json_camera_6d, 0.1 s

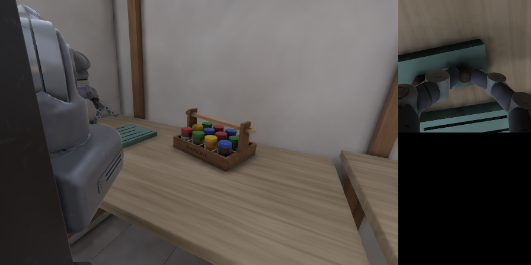R -558 -64 1014, 1 92 40, 66 -30 68, 10, tips 0 -18 175, 30 121 161, 0 16 178, -30 117 163. Base. Camera 364, 5 -94 -33
{"arm": {"position": [-0.558, -0.064, 1.014], "rotation": [-0.747, -0.258, 0.612, 0.664, -0.300, 0.684], "gripper": 0.010, "thumb": [0.000, -0.018, 0.175], "index": [0.030, 0.121, 0.161], "middle": [0.000, 0.016, 0.178], "ring": [-0.030, 0.117, 0.163]}, "base": [0.000, 0.000, 0.000]}

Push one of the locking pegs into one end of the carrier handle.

{"arm": {"position": [-0.557, -0.069, 1.011], "rotation": [-0.747, -0.258, 0.612, 0.664, -0.301, 0.684], "gripper": 0.000, "thumb": [0.000, 0.005, 0.164], "index": [0.030, 0.113, 0.166], "middle": [0.000, -0.019, 0.158], "ring": [-0.030, 0.111, 0.168]}, "base": [0.000, 0.000, 0.000]}
